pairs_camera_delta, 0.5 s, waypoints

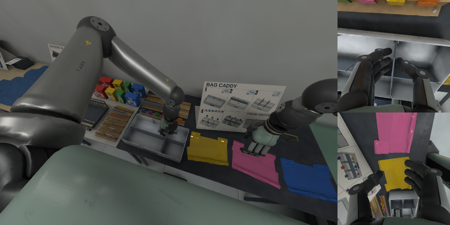R 355 138 504, 0 58 81, -30 78 -55, 50, tips 0 -35 145, 23 33 146, 0 33 146, -23 33 146. L -6 116 669, -8 55 83, 95 31 -11, 10, tips 0 14 145, 23 -13 147, 0 -13 146, -23 -13 146. Base. Head 17 54. Camera 1423, 0 -58 -82

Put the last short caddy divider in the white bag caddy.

R: position x=+0 y=+0 z=+0 rotation rx=+0.2 ry=+0.6 rz=+0.6 grip=+1 thumb thumb_x=+0 thumb_y=-1 thumb_z=-1 index index_x=+0 index_y=+0 index_z=+0 middle middle_x=+0 middle_y=+0 middle_z=+0 ring ring_x=+0 ring_y=+0 ring_z=+0 | L: position x=+0 y=-6 z=-9 grip=+17 thumb thumb_x=+0 thumb_y=+7 thumb_z=+0 index index_x=+0 index_y=-8 index_z=+0 middle middle_x=+0 middle_y=-8 middle_z=+0 ring ring_x=+0 ring_y=-7 ring_z=+0 | base forward=+0 left=+0 turn_left=+0.0 | head pan=-0.2 tilt=+0.2
